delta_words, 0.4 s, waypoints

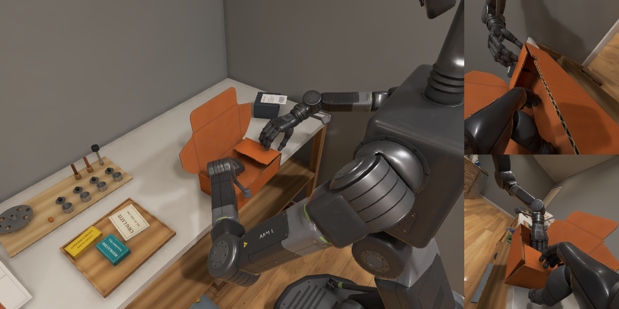R 121 738 910, -41 87 -26, -74 -48 -46, 54, tips 15 10 125, 21 83 125, 5 74 125, -12 85 122, -28 87 109. L -47 804 807, -32 89 31, -63 4 -77, 90, tips 12 8 124, 19 -98 125, 4 -97 126, -12 -99 121, -28 -99 105. Base. Camera 1639, -3 64 76, 100 5 0

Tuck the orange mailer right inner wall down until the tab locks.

R left 30 down 4 near 10 tipnear 5 ccw 2 tipleft 6 open 2t500500500i500500500m499506501r500499500l500500500 L left 3 down 17 near 1 tipnear 1 close 14t503494502i502502501m500499500r500500500l500500500 B500500500
